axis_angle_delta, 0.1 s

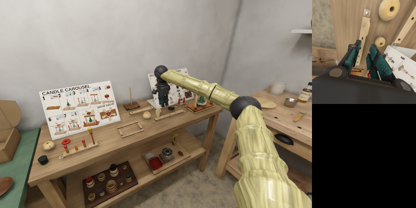R 846 -537 954, 7 -15 -99, 99 -10 9, 26. Base. Head -31 28. Camera 129 -48 1415, 76 -45 -48, -51 -86 0

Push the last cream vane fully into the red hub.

position: 0.1 1.8 -0.8; rotation: 0.79 0.42 0.45 6.6
base: 0.0 0.0 0.0
head: 0.1 0.0
